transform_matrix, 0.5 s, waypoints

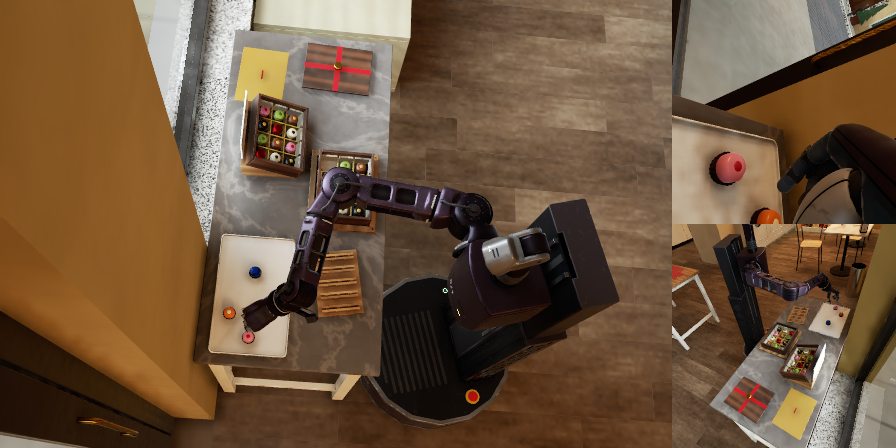R 598 -69 905, 18 -32 -93, 86 50 -1, 22, tips 13 15 104, 13 63 105, 5 36 62, -9 34 56, -18 33 50. Base. Camera 610 319 2683, -14 -32 -94, -98 20 8
matrix: -0.471 0.864 0.178 0.598 0.804 0.504 -0.316 -0.069 -0.362 -0.006 -0.932 0.905; gripper: 0.022; thumb: 0.013 0.015 0.104; index: 0.013 0.063 0.105; middle: 0.005 0.036 0.062; ring: -0.009 0.034 0.056; little: -0.018 0.033 0.050
base: 0.000 0.000 0.000

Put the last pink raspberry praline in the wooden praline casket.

matrix: -0.465 0.866 0.182 0.623 0.804 0.499 -0.322 -0.036 -0.370 -0.004 -0.929 0.870; gripper: 0.021; thumb: 0.014 0.015 0.104; index: 0.013 0.062 0.105; middle: 0.005 0.036 0.061; little: -0.017 0.033 0.050
